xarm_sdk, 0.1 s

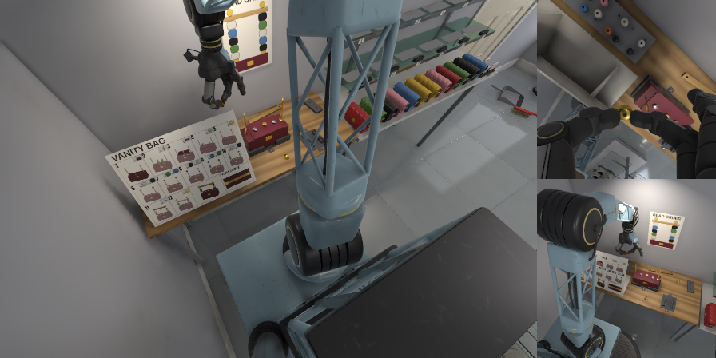R 615 8 279, -8 6 -100, 59 -80 -9, 11, tips 0 -20 159, 30 94 176, 0 14 161, -30 94 176. Camera -1 170 799, 44 -25 -86, -49 -87 0
arm.set_servo_cartesian([615.1, 7.7, 278.7, -174.8, 1.7, 36.3])
arm.set_gripper_position(62)
arm.move_thumb(0.0, -20.3, 159.0)
arm.move_index(30.3, 94.3, 176.3)
arm.move_middle(0.0, 14.0, 160.8)
arm.move_ring(-30.3, 94.2, 176.3)

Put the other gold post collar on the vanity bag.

arm.set_servo_cartesian([611.9, -6.4, 276.6, -175.8, 2.2, 17.7])
arm.set_gripper_position(0)
arm.move_thumb(0.0, -3.9, 148.1)
arm.move_index(30.3, 94.1, 176.3)
arm.move_middle(0.0, -8.5, 147.0)
arm.move_ring(-30.3, 94.3, 176.2)
